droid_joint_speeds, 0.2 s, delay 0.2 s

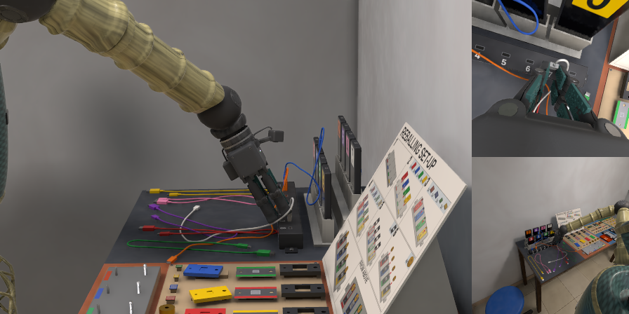R joints 142 59 17 117 -109 -46 74, 712 -466 59, 45 -13 -89, -28 -96 1, 15. Torso joints 565. Base. Camera 285 -1889 521, 23 94 -23, 97 -24 -3

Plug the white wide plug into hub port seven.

[0.02, 0.01, -0.01, 0.01, 0.00, 0.00, -0.01, 1.00, -0.001, 0.000, 0.000, 0.00]
